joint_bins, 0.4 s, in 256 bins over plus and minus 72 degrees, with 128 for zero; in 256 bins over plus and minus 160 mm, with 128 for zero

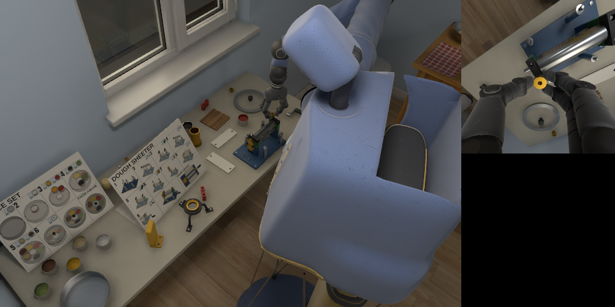R joints 64 98 -105 116 -51 -13 67, 344 -690 159, 1 0 -100, 82 58 1, 15, tips 0 -19 177, 15 18 178, -15 19 178. Torso joints 911. Base. Camera 46 692 1523, 23 -60 -77, -94 -35 0

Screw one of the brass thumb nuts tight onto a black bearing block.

133 128 124 128 127 127 201 0 128 128 128 128 128 128 128 128 128 127 128 128 128
